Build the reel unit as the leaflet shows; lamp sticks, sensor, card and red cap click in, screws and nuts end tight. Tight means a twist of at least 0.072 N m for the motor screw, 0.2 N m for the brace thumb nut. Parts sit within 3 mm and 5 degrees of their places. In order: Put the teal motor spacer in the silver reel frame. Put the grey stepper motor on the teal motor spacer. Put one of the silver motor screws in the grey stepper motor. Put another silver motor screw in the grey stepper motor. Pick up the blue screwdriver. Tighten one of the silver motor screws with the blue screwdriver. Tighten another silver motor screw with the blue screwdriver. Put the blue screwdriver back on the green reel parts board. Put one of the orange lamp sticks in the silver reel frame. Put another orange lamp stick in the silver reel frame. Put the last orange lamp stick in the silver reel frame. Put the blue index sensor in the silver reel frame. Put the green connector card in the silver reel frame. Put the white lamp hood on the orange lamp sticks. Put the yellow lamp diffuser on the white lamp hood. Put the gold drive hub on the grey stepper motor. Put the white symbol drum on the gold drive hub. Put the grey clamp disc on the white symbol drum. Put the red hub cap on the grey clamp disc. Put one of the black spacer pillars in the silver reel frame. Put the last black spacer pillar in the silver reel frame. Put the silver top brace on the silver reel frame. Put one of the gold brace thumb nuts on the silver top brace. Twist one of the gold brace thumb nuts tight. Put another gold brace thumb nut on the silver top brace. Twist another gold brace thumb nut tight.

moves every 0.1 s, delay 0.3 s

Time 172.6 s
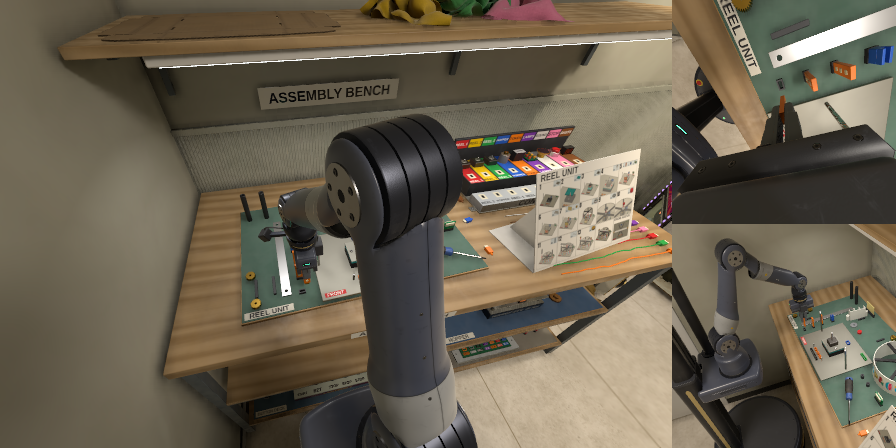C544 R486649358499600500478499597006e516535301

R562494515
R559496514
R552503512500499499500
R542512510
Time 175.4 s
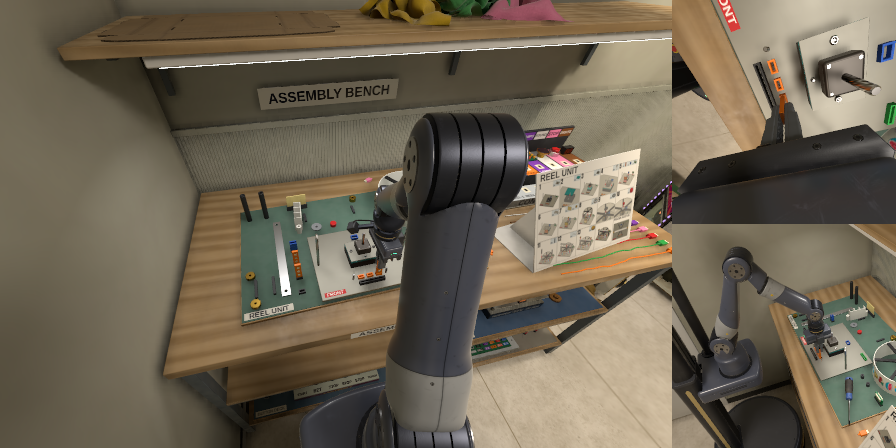C544 R535656370500600500475500597006e533537311

R500499499
hold
hold
R500498499500500500510
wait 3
R501500500
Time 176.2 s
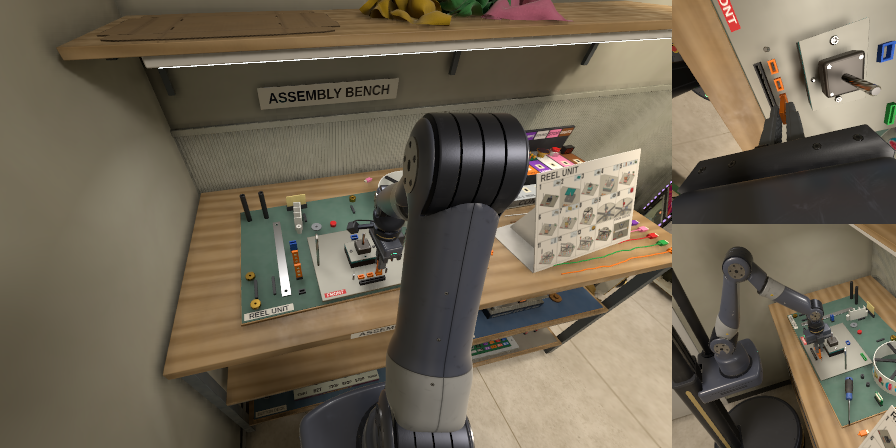C544 R535656370500600500475500597014e533537310

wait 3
R500489500
R499476500
R498462499
R492456499
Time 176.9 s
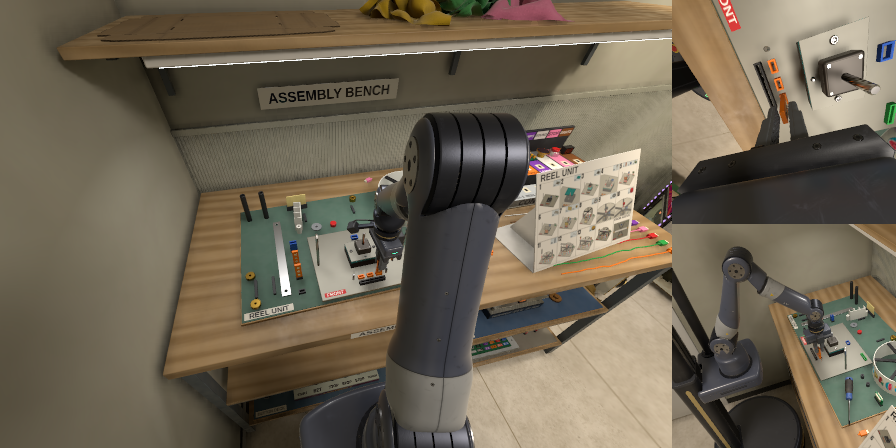C544 R535656370500600500475500597016e534537310

R473466499
R452482498500500500503
R442492498
R440495498
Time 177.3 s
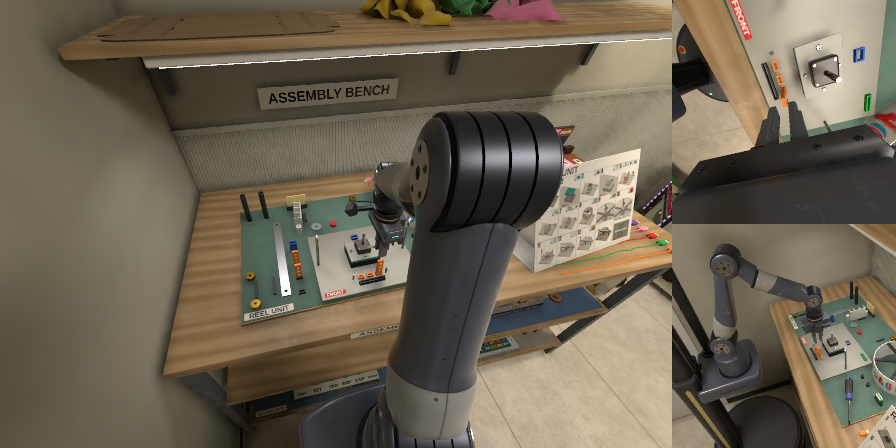C544 R532639370500600500476500597016e533533301

R440497498
R439498498
R439500498
R443504498
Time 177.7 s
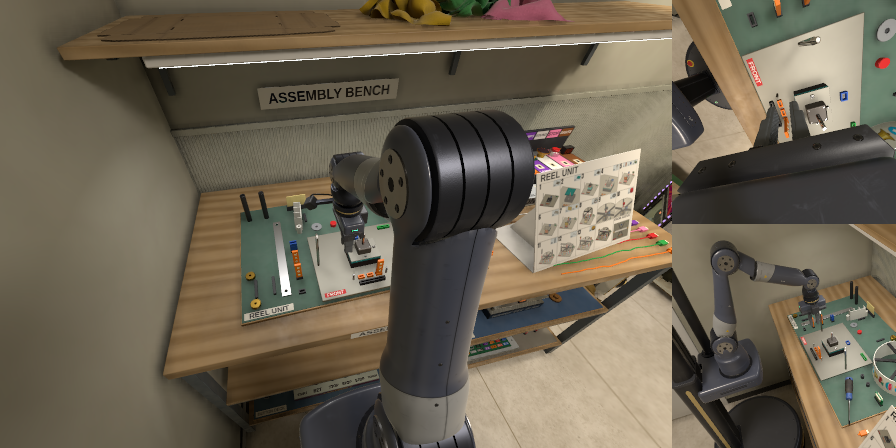C544 R507635369501600500475500597019e526533299

R455518498
R472531499
R487532499499500501500
R496525499
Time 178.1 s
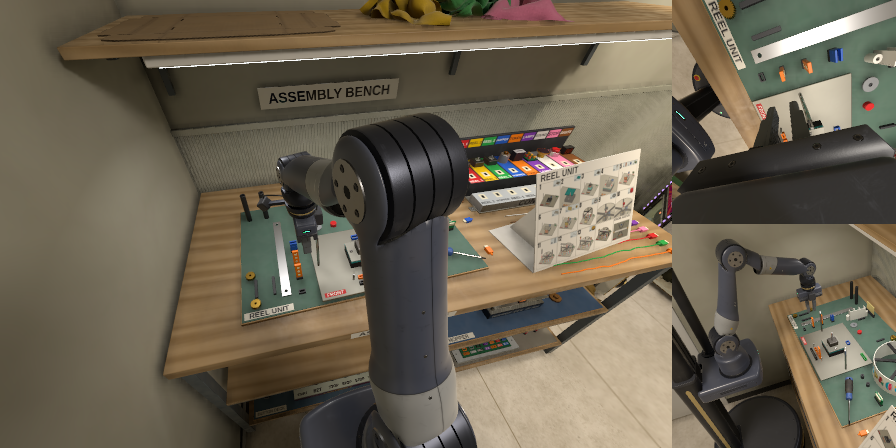C544 R482636369501600500475500597019e517535303

R501513499
R501503500
hold
hold
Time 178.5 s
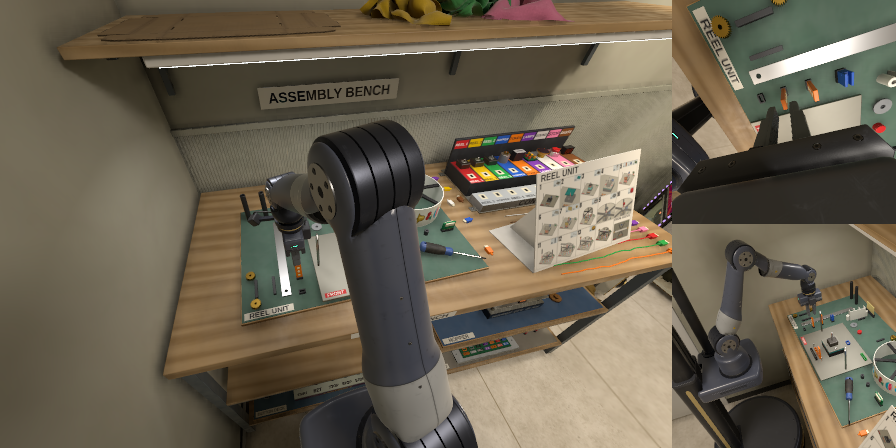C544 R477648369501600499475501597019e510540309

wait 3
R502500499
hold
hold
R501499500
hold
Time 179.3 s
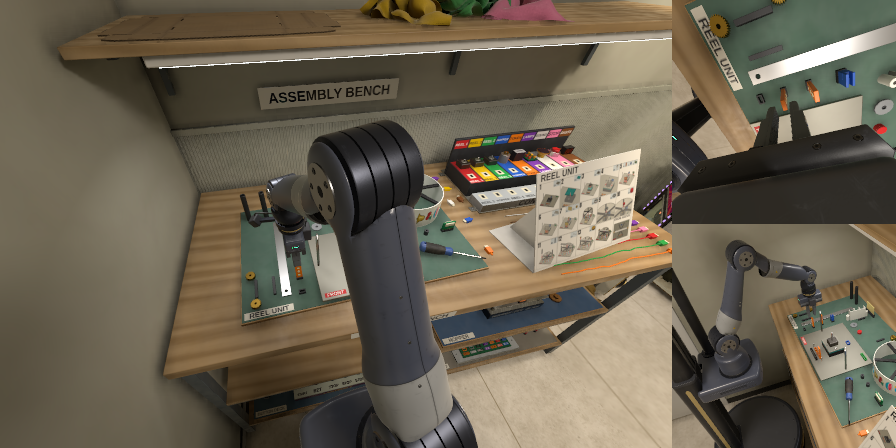C544 R477649369500600499475501597019e510540310

R501503499
R501511499
R501517499500499500500
R501518500
R501516500
R501512499
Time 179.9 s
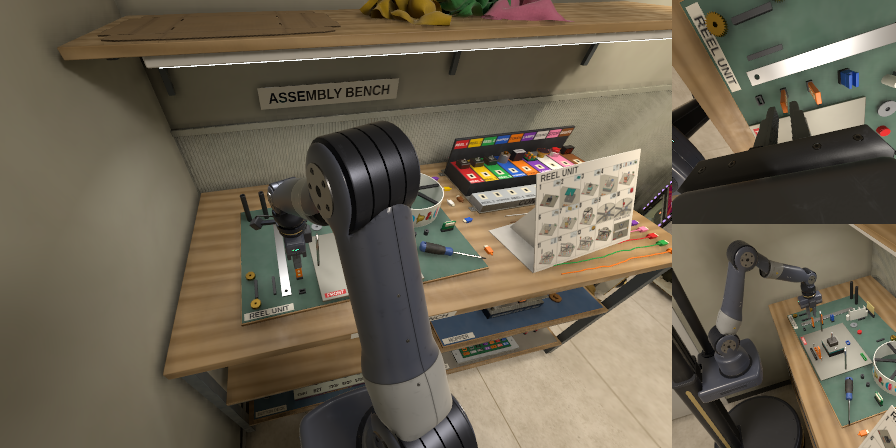C544 R477652369500600499475501597019e510541311

R501507499
hold
hold
R501499500501500500481
